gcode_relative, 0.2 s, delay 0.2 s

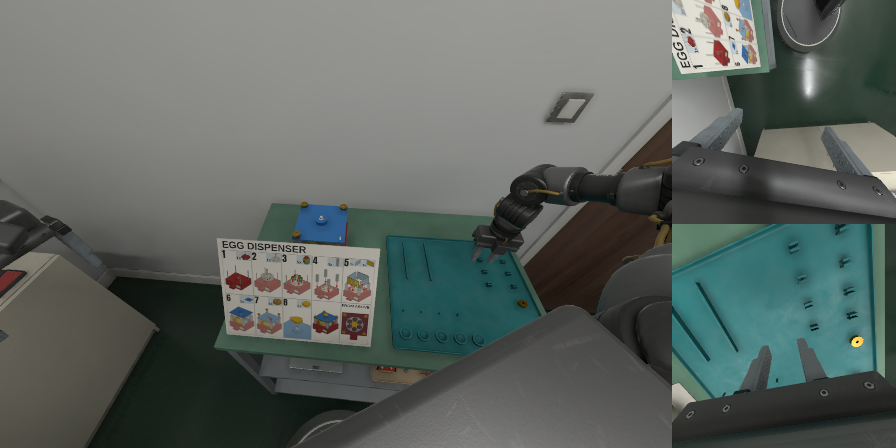R 367 -622 122, 0 0 -100, -55 -83 0, 37. L 430 280 439, 0 0 -100, -71 71 0, 110. Base. Camera 124 -31 753, 63 -26 -73, -38 -93 0

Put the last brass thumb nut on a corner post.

T1 G91 G1 X-24.5 Y-14.9 Z-6.7 A0.0 B0.0 C8.1 S37.2
